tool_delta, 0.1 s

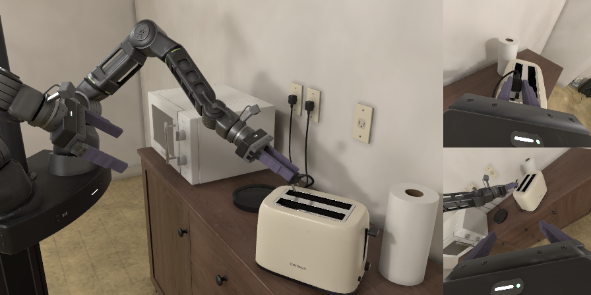R -231 340 889, 69 60 41, 25 33 -91, 110. L 175 462 1024, 76 47 -45, -51 -1 -86, 25. Camera 708, 0 36 93, 100 1 0

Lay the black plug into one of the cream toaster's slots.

R500500500500500500500 L499501501499501501475
